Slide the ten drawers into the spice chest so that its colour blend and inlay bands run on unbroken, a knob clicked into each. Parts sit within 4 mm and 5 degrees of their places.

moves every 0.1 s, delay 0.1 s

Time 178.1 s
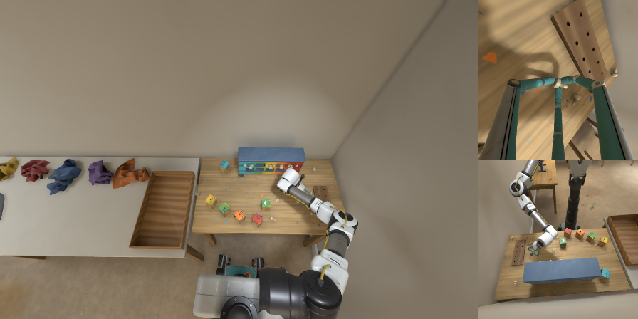C557 R606800367550585484532465412015t500485699i511506699m488506698e604704301

R445467497510502510500i498496499
R436467494513503512500
R430467493515504514500i499496499
R428468492516505515500t500507498i498495499m502496499
R426470493516506516500t500508497i497494498m503495499
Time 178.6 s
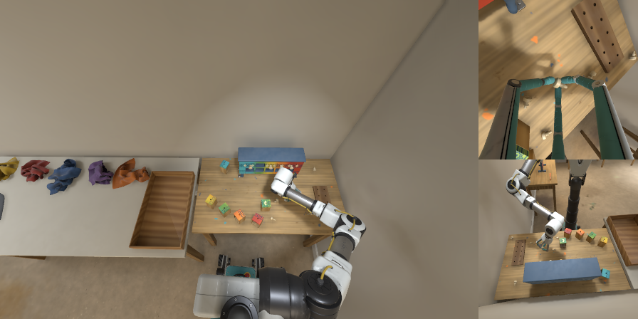C557 R580788367535594499533487407015t500485699i512506699m488507698e609702298

R426473492516507515500t500507497m502496499
R425475493516508514500m503495498
R424477492515509513500t500505498i499496499m501496499
R424479493516510512500
R423482492516511511500t500507498
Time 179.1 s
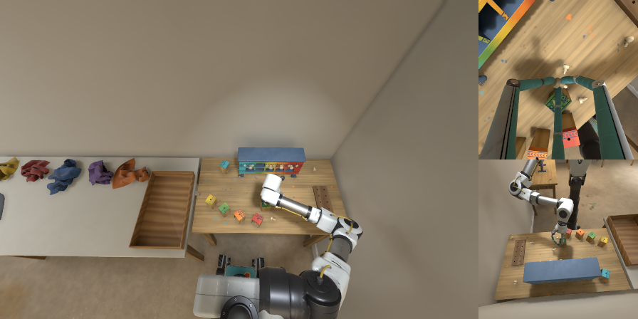C556 R546777366516597520522516404015t500485698i512506698m488506698e607707296

R423485492516511509500
R422488492517512508500
R422491492517512506500
R421493492518513505500
R421496492519512503500e432530506
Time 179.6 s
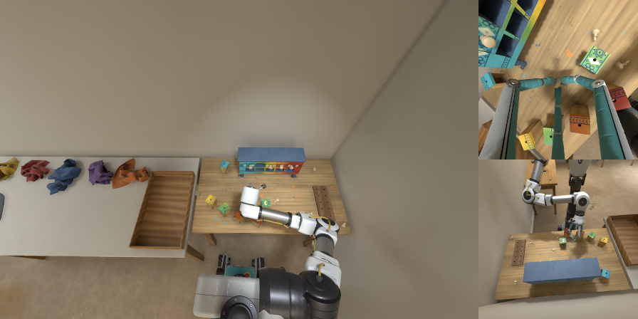C556 R513772365510591541502541409015t500485698i512506698m488506698e590718299

R420498492520512502500
R419501491520512501500
R419501492521511500500
R419504492521510499500
R422505493521509498500
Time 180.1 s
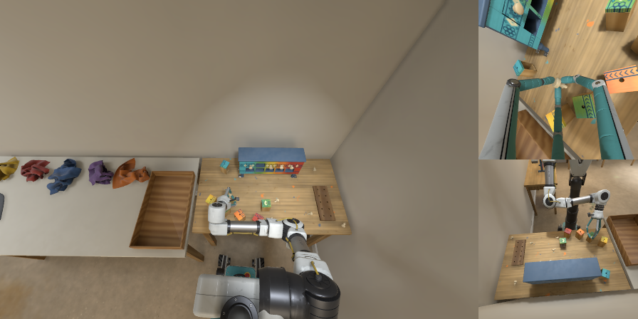C556 R480771364518576563486565426015t500485698i512506698m488506698e558729302

R429509493519508498500
R439512494517506498500
R456514495512504499500
R471514497508502499500
R486512498504500500500
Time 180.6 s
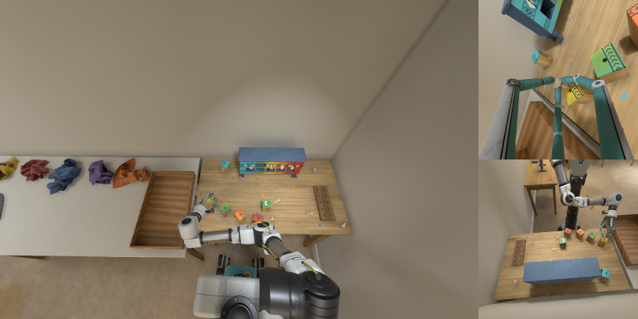C556 R455774363527557577482582446015t500485698i512506698m488506698e527730298

R494509499
hold
R500502500
R500500499500500500500
hold
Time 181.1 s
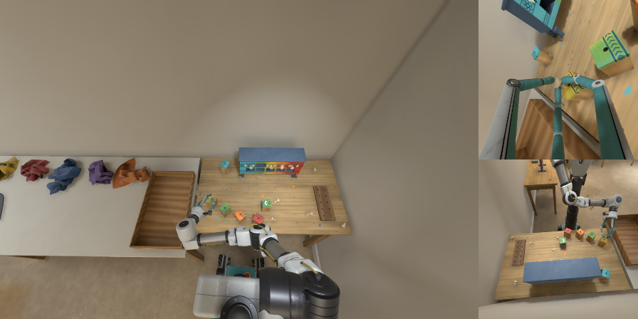C556 R453777363527555579482583448015t500485698i512506698m488506698e522730296

R500499499
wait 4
R500500499
R501502500500501501500
R502503500
R503504500
R502504501500500501500
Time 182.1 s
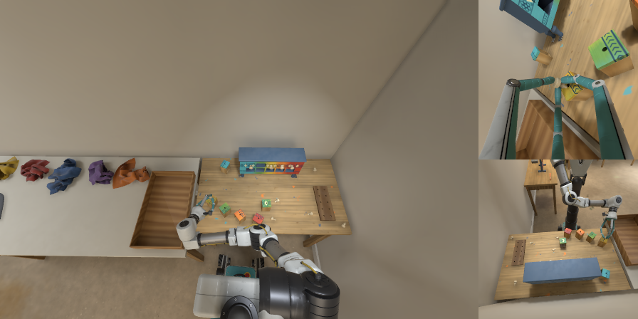C556 R453778363528556578481583448015t500485698i512506698m488506698e522731296

R501504501
R500503502
R500502502
R501502502
R501501502
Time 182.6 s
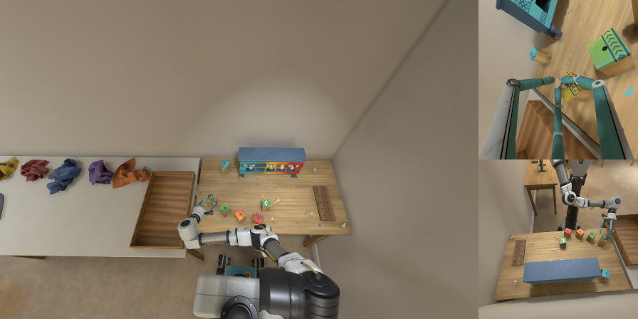C556 R454780364527556578480583448015t500485698i512506698m488506698e523731296

R500502500503500499500
R499502497508500497500
R498504494513500496500
R497505493517500494500
R498506494515500495500
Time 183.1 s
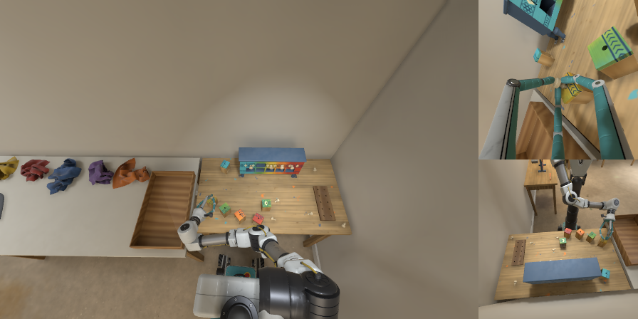C556 R454781364529547584483588456015t500485698i512506698m488506698e522731294

R498505495510500497500
hold
hold
R499500499
hold
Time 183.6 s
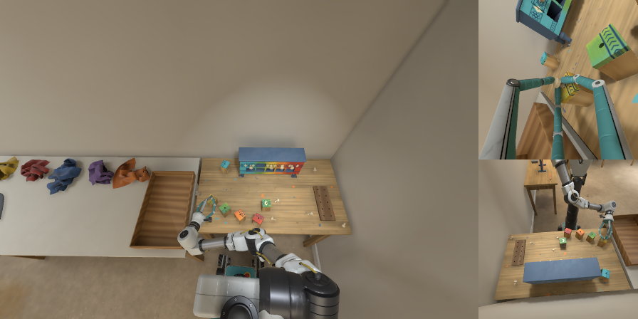C556 R454782363530536588486593467015t500485698i512506698m488506698e518732291

hold
hold
Rt500505499i499497500m500497500
Rt500502500i500499500m500499500
Rt500499500i501500500m500501500
Ri501501500m499501500
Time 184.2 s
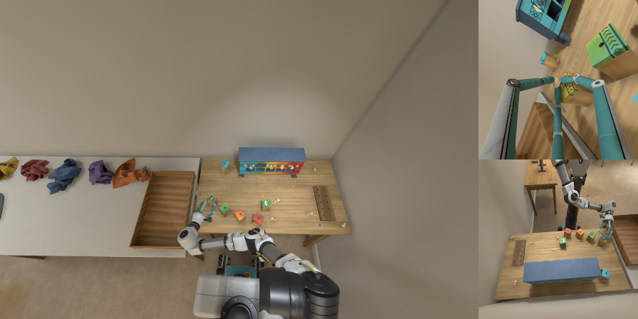C556 R453782363530536588486593467016t500484699i512506699m488506698e518732291

Rt500499500i502501500m498501500
Rt500498500i503502500m497501500
Rt500495500i506504500m494503500
Rt500494500i506504500m494504500
Rt500497501i505504501m496503501
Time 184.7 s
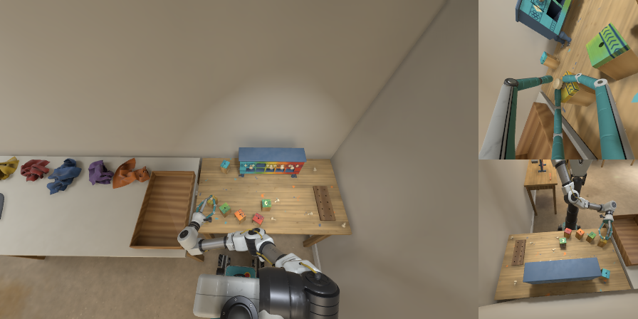C556 R454782363530536588486593467027t500479699i517508698m483509698e518732291

Rt500499500i504504501m497503501
Ri504505501
Ri503505501m498503501
Rm498503501
R500499499i502505501m498503501
R500497499i502505502
R499497498i502506502m499503501
R499497496i501505501
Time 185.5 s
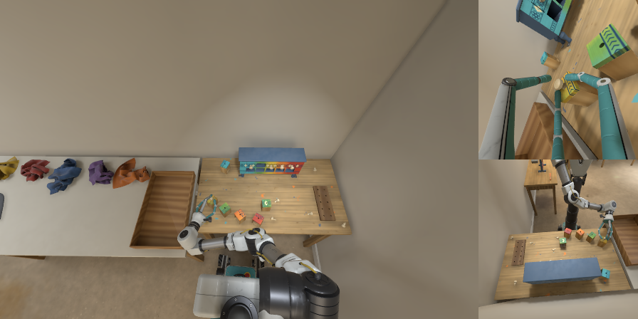C556 R453782363530536588486593467035t500477699i522511699m479512700e518732291

R498496492499499500500m501500499
R497494489497498500500i500503500m501499499
R497490489493494500500i499502500
R499486491489489499500i499498499m500499500
R503481496485482498500i499497499e544494527
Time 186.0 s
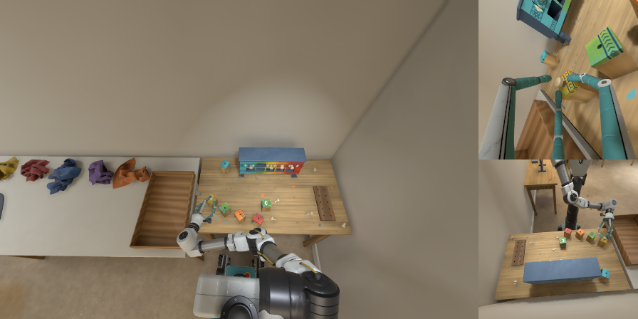C556 R453780360528539588487592463037t500477699i522516700m479513699e520732292

R505477500481476498500i499497499
R507476503479471496500
R507477505478468494500
R506480506478467491500
R504482507479467489500
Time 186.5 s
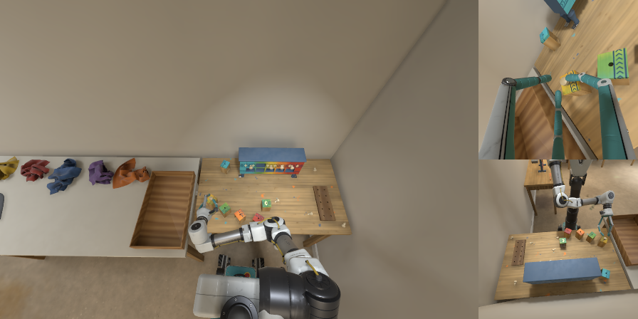C556 R453774359501562578509578438035t500477699i521513699m479512699e542728305

R502487507479467487500
R501491507478468485500
R499495508477470483500
R498498509476472482500
R497502509474474482500
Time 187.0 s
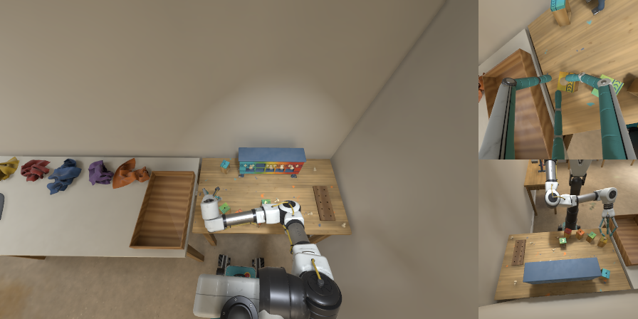C556 R453770361484585550554549432035t500477699i521513699m479512699e554712319

R497505509473477482500
R497506508474480485500
R497506506477484488500
R498505504482489492500
R498504502488493496500
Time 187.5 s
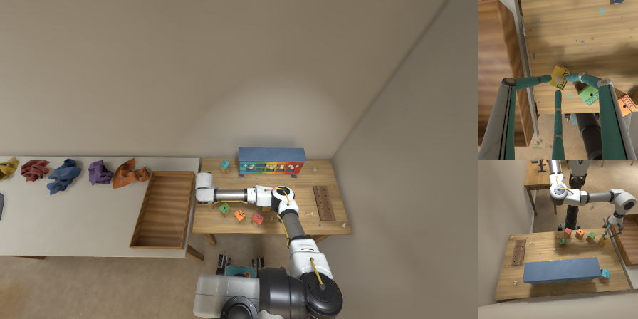C557 R453773363497599511583509444035t500477699i521513699m479512699e543697328

hold
R500500499497499499500
hold
hold
hold
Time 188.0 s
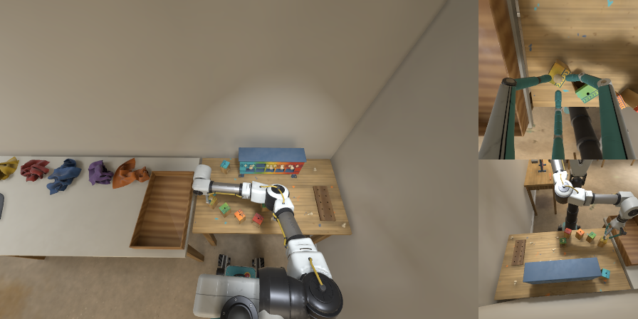C557 R453775363500600499586499449035t500477699i521513699m479512699e538695328

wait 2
R499500499t500504500i496497500m505497500
R499501499t500510500i491494500m509494500
Rt500511500i490494500m510494500
R499502499t500506500i495497500m505498500
R499502500t500509497i487493495m514493495
